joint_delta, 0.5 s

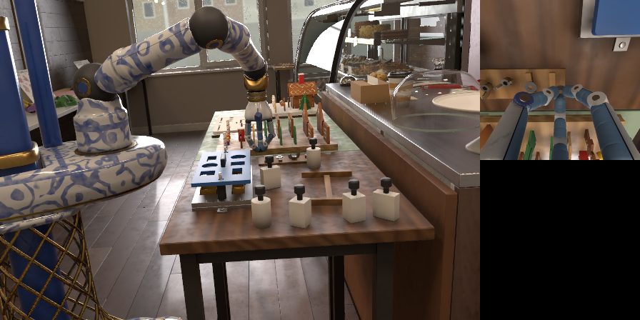R joints -134 -67 -111 102 -71 66 -73, 535 -2 57, 1 0 -100, -51 86 0, 8, tips 0 -10 147, 11 7 147, -11 7 147. Torso joints 549. Base. Camera -132 -1203 411, 42 86 -27, 89 -46 -7

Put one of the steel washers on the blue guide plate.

R673606603705553486527492t500506496i491495495m509495495 B500500500
